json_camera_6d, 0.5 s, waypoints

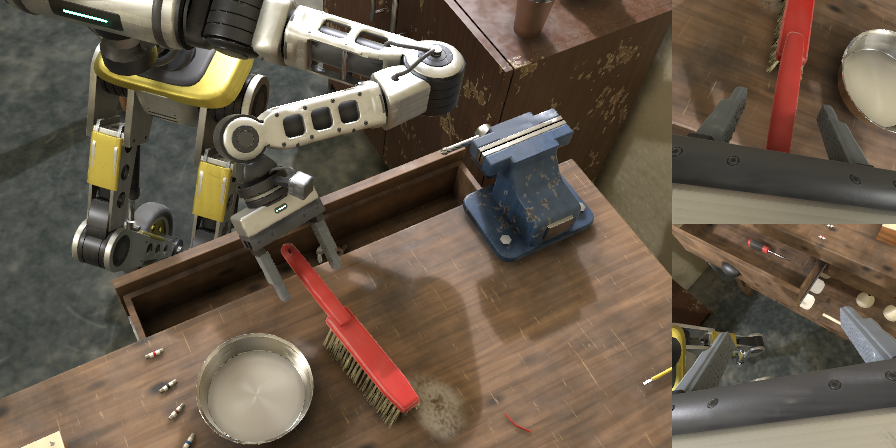R -520 -189 1018, 66 66 36, -37 71 -60, 110. L -37 71 1056, 42 87 26, -81 49 -34, 74. Camera 1862, 1 -56 -83
{"right": {"position": [-0.520, -0.189, 1.018], "rotation": [0.651, -0.259, -0.713, -0.373, 0.709, -0.599], "gripper": 0.110}, "left": {"position": [-0.037, 0.071, 1.056], "rotation": [0.418, 0.070, -0.906, -0.807, 0.485, -0.335], "gripper": 0.074}}

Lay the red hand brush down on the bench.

{"right": {"position": [-0.520, -0.189, 1.018], "rotation": [0.651, -0.260, -0.713, -0.373, 0.709, -0.599], "gripper": 0.110}, "left": {"position": [-0.073, -0.018, 1.011], "rotation": [0.418, 0.069, -0.906, -0.809, 0.483, -0.336], "gripper": 0.088}}
